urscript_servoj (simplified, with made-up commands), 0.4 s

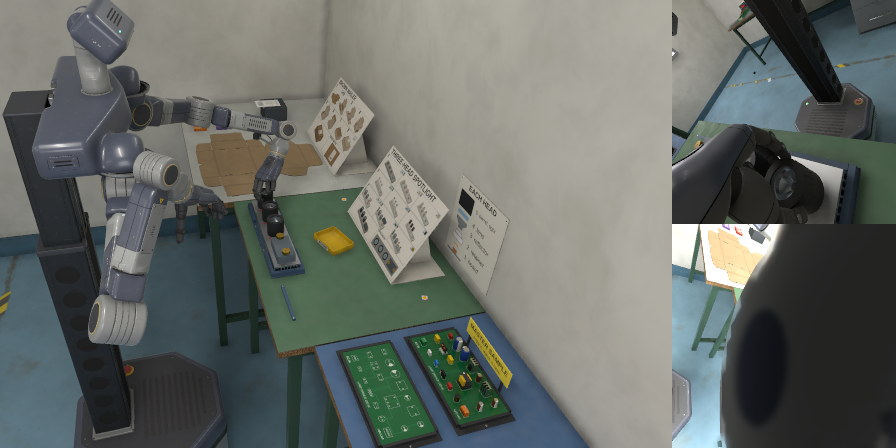R joints 98 64 -30 141 126 -108 0, 210 -231 367, 0 0 -100, 68 73 1, 96, tips 15 -12 123, 21 106 124, 4 106 125, -13 107 122, -28 104 102. L joints 40 70 -90 39 103 -100 -135, 484 310 88, 0 0 -100, 70 71 0, 52, tips 16 -13 125, 23 -79 125, 6 -80 125, -10 -40 65, -21 -39 59. Torso joints 658. Base. Camera 161 -1283 1106, 29 77 -57, 95 -31 7
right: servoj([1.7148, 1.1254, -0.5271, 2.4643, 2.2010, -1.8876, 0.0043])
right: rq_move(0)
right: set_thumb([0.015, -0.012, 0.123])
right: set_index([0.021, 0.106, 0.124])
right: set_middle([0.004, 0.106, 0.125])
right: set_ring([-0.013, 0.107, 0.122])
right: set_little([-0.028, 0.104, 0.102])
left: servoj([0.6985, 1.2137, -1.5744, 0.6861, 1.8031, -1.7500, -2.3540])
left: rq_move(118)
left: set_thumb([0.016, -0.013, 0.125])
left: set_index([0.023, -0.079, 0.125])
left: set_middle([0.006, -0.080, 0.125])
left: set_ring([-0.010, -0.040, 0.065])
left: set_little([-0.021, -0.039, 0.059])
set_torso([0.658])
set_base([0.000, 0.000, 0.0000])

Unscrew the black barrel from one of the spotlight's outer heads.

right: servoj([1.7151, 1.1224, -0.5289, 2.4662, 2.1987, -1.8881, 0.0035])
left: servoj([0.7547, 1.1997, -1.5648, 0.7297, 1.8323, -1.6903, -2.2232])
left: rq_move(164)
left: set_thumb([0.016, -0.035, 0.120])
left: set_index([0.023, -0.069, 0.124])
left: set_middle([0.006, -0.071, 0.123])
left: set_ring([-0.009, -0.040, 0.060])
left: set_little([-0.021, -0.039, 0.055])
set_base([0.000, 0.000, -0.0002])
